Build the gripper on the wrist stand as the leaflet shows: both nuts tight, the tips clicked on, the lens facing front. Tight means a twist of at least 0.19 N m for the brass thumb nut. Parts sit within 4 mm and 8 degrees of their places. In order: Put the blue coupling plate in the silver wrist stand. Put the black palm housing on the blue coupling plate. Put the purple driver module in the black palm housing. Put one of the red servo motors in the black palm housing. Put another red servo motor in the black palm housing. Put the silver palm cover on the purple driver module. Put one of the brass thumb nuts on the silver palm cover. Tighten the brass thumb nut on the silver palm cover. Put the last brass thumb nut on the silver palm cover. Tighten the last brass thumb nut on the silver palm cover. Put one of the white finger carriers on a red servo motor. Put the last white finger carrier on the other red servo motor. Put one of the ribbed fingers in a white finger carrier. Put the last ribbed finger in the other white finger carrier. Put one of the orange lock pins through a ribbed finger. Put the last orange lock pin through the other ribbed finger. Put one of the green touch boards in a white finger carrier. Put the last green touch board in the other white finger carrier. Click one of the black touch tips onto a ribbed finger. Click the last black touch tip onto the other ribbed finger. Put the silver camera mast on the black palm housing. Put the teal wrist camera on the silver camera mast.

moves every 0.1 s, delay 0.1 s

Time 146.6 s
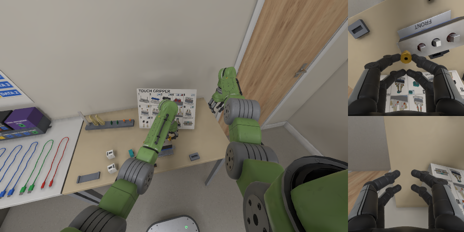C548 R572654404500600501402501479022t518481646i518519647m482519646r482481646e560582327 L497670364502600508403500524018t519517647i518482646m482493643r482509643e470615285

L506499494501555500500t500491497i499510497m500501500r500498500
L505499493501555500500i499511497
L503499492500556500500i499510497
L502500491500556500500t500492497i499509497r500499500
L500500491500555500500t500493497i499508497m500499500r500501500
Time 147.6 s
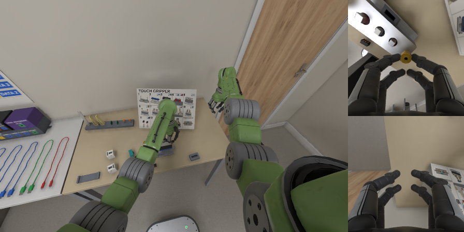C548 R572654404500600501402501479022t518481646i518519647m482519646r482481646e560582327 L499670357506600494568500573019t519517647i518482647m482492644r482509644e470617287

L495499496500531500500t500496498i499505498
L497499497500516500500t500499499i500502499
Lt500501500i500499500m500499500r500501500
Lt500502500i500499500m500498500r500502500
Lt500502500i500498500m500497500r500503500
Lt500503500i500497500m500497501r500503501
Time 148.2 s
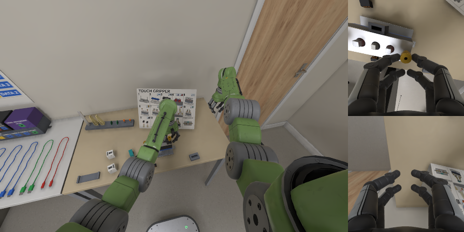C548 R572654404500600501402501479022t518481646i518519647m482519646r482481646e560582327 L497670356504600492591500542022t519518647i518480647m482491644r482510644e470618287

Lt500505500i500495500m500491501r500508501
Li500497500m500490502r500509502
Lt499502500m500491502r500508502
Lm500494502r500506502
hold
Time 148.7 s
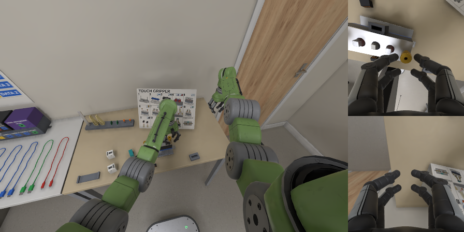C548 R572654404500600501402501479022t518481646i518519647m482519646r482481646e560582327 L497670356504600492590500543031t519524647i518476647m482480645r482520645e470618287

hold
L501499499500487500500m500499500
L502499500500473500500m500499500
L503499502500460500500
L504499504500450500500
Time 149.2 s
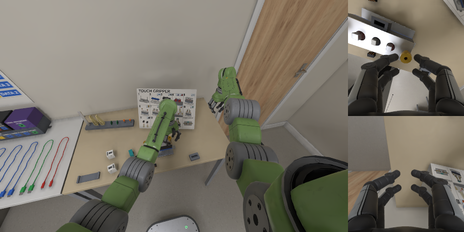C548 R572654404500600501402501479022t518481646i518519647m482519646r482481646e560582327 L498670356505600493580500559031t518524647i518476647m482477647r482523647e470617287

L503499505500445500500
L501499505501445500500
L500499506501445500500
L499499505500445499500
L497498506500445499500
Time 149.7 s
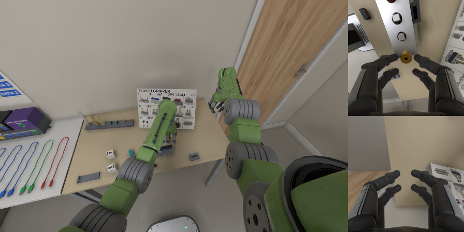C548 R572654404500600501402500479022t518481646i518519647m482519646r482481646e560582327 L500670360508600501494500600031t518524647i518476647m482477647r482523647e470616286

L495499505500445500500
L494499504500445500500
L493500503500445500500e501498500
L492499501500445500500e501499501
L492499500500445500500
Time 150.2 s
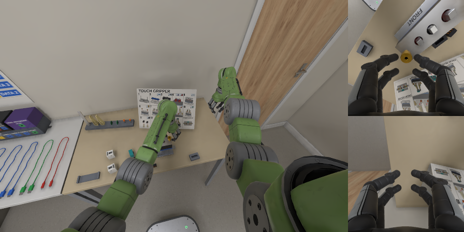C548 R572654404500600501402501479022t518481646i518519647m482519646r482481646e560582327 L497670363504600508411500545031t518524647i518476647m482477647r482523647e470614285

L492499499500445500500
L492499497500445500500
L492499495500445500500
L493499494500445500500
L494499493500445500500
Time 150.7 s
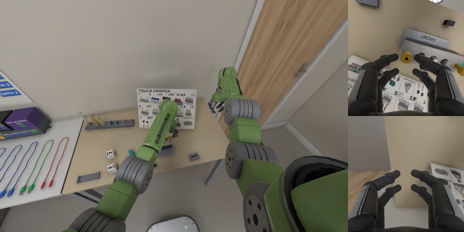C548 R572654404500600501402500479022t518481646i518519647m482519646r482481646e560582327 L493670363495600507416500446031t518524647i518476647m482477647r482523647e470612285

L495499492501445500500
L496499491500445500500
L498499491500445500500e501491505
L500498491500445500500
L502499491500445500500
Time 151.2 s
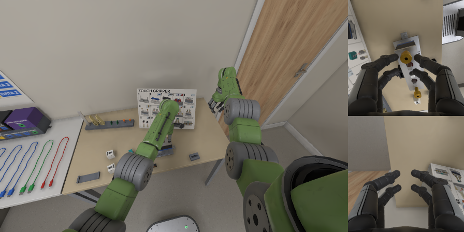C548 R572654404500600501402501479022t518481646i518519647m482519646r482481646e560582327 L491670359491600500504500400031t518524647i518476647m482477647r482523647e471606286

L503499492500444500500
Re500498502 L504500492500444499500e499496504
L504499494500445499500
L505499495500445500500
L507498497500445500500
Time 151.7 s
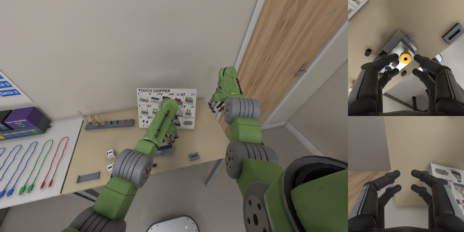C548 R572653404500600501402500479022t518481646i518519647m482519646r482481646e560581327 L493670356496600492588500453031t518524647i518476647m482477647r482523647e471601287

L507499498500447500500t500497500i500503500m500503500r500497500
L505499499500455500500t500495500i500505500m500505500r500495500
L503499499500467500500t500495500i500505500m500505500r500495500
L501499499500482500500t500495500i500505500m500505500r500495500
Lt500497499i500504499m500504499r500496499
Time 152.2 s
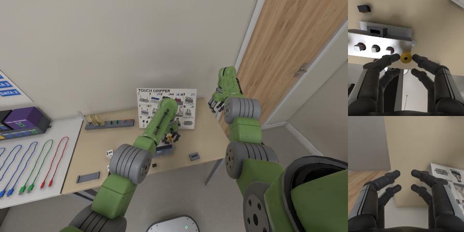C548 R572653404500600501402500479022t518481646i518519647m482519646r482481646e560581327 L497670356503600492593500538023t518519647i518480647m482481647r482519647e470595288

Lt500489496i500516494m500515494r500485494
Lt500482492i500526488m500524488r500476488
L499499498501502500500m500520490r500480490
L498499498501512500500i500523490m500512495r500488495
L496499497500526500500t500485495i500521492m500509497r500491497
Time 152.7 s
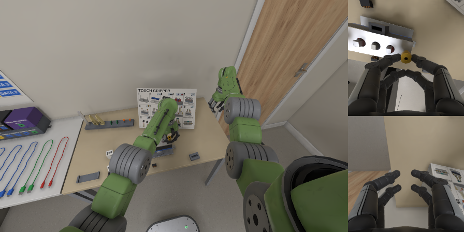C548 R572653404500600501402500479022t518481646i518519647m482519646r482481646e560581327 L497670356503600492591500542017t518516646i518483646m482494641r482505642e470595287

L494499497500540500500t500487495i500520492m500508497r500492497
L492499498500551500500t500488495i500518493m500506497r500494497
L492499500500555500500t500490497i500515495m500503499r500497499
L492499501500555500500t500492497i500513496m500501500r500499500
L493499503500555500500t500493497i500511496m500500501r500500501
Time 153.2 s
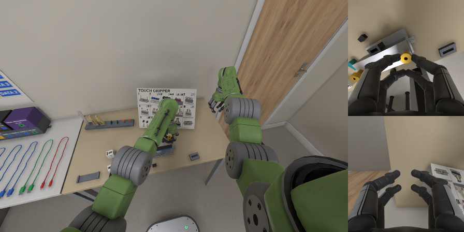C548 R572653404500600501402501479022t518481646i518519647m482519646r482481646e560581327 L494670355497600492594500467018t518516646i518482646m482494643r482506643e471598287

L494499504500556500500t500494498i500509497m500498501r500502501
L495499505500556500500t500495499i500508498m500497501r500503501
L497500506500556500500t500496499i500507498m500497501r500503501
L498500506501556500500i500506498m500497501r500503501
L500499506501555500500t500496499i500504499m500497501r500503501
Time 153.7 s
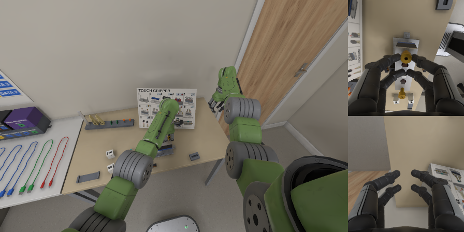C548 R572653404500600501402501479022t518481646i518519647m482519646r482481646e560581327 L491670359491600498518500402019t518517647i518482647m482491644r482509644e471604286

L502499506500555500500t500497499m500497501r500503501
L503500505500556500500
L504500504500556500500
L505500503500556500500t500495498i500505498m500500499r500500499
L506499502501556500500i500506498m500502499r500498499
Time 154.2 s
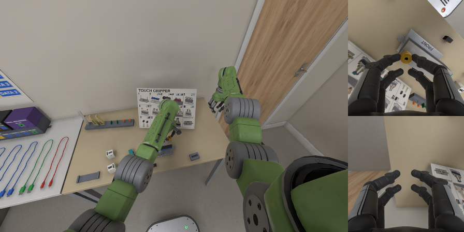C548 R572653404500600501402501479022t518481646i518519647m482519646r482481646e560581327 L493670363495600507424500435020t518518647i518482647m482487645r482512646e471609285

L507499500501555500500t500494498i500507498
L507500499500555500500t500491497i500511496m500506498r500494498
L507500498500556500500i500512496m500506498r500494498
L506499496500556500500i500511496
L506499494500555500500t500492497i500510497m500501500r500499500
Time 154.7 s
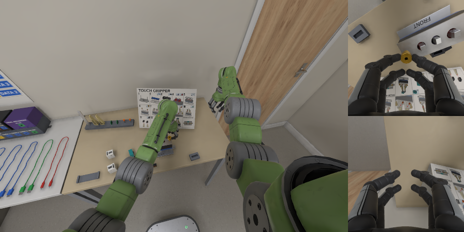C548 R572653404500600501402501479022t518481646i518519647m482519646r482481646e560581327 L497670364503600508406500533018t518517647i518483646m482492643r482507643e470613285

L505499493500555500500t500493497i500508497m500499500r500501500
L504499492501556500500t500494498i500507498m500498501r500502501
L502500491500556500500i500506498m500497501r500503501
L501499491500556500500i500508498m500499501r500501501
L499499491500555500500
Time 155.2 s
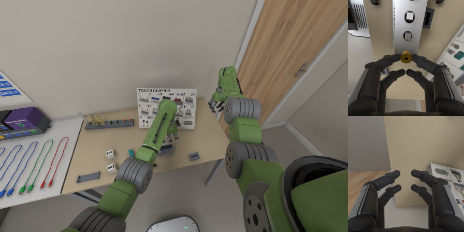C548 R572653404500600501402501479022t518481646i518519647m482519646r482481646e560581327 L500670360508600502482500598019t519517647i518482647m482491644r482509644e470614286

L498499491500555500500
L496500492500556500500
L495500492500554500500t500495498i501507498m500499500r500501500
L495499494500545500500i501506498m500498500r500502500
L495499496500534500500t500497499i501504498
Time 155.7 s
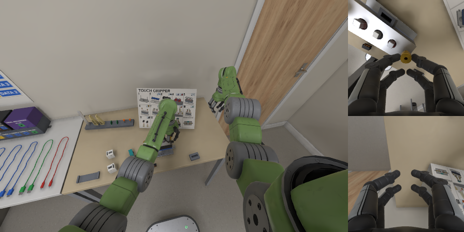C548 R572653404500600501402501479022t518481646i518519647m482519646r482481646e560581327 L498670356505600494575500566019t519517647i518482647m482491645r482509645e470615287

L497499497500519500500t500499500i500502500m500501500r500499500
Lt500501500i500500501m500501500r500499500
Lt500501500i500499500m500499500r500501500
Lt500502500i500499499m500498500r500502500
Lt500503500i500498499m500497500r500503500
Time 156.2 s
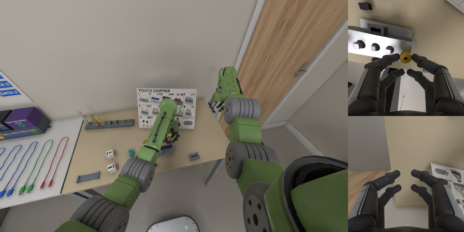C548 R572653404500600501402501479022t518481646i518519647m482519646r482481646e560581327 L497670356503600492592500539022t519518647i518480647m482489645r482510645e471619287

Lt500506500i500495500m500492501r500508501
Lt500504500i500496500m500490501r500510501
Li500498500r500509502
L499499498m500494501r500506501
hold
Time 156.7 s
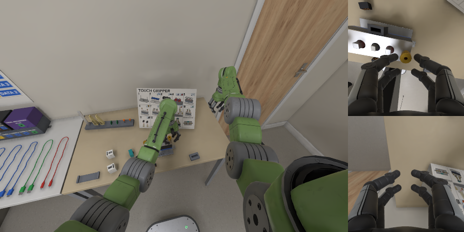C548 R572653404500600501402500479022t518481646i518519647m482519646r482481646e560581327 L497670356503600492592500539032t519524647i518476647m482479646r482521646e471619287

Li500501500
Lr500501500
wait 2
L501499499500487500500
L502499501500473500500
L503499502500460499500e499500501
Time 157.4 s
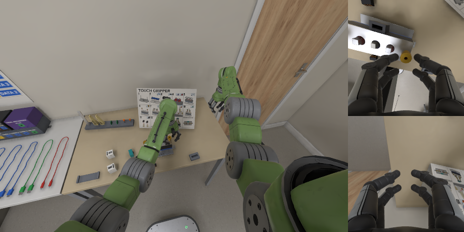C548 R572653404500600501402500479022t518481646i518519647m482519646r482481646e560581327 L498670356504600493586500551031t519524647i518477647m482477646r482523646e471619287

L504499504500450499500
L503499505500446500500
L502499505500445500500
L500500505500445500500
L499498506500445500500
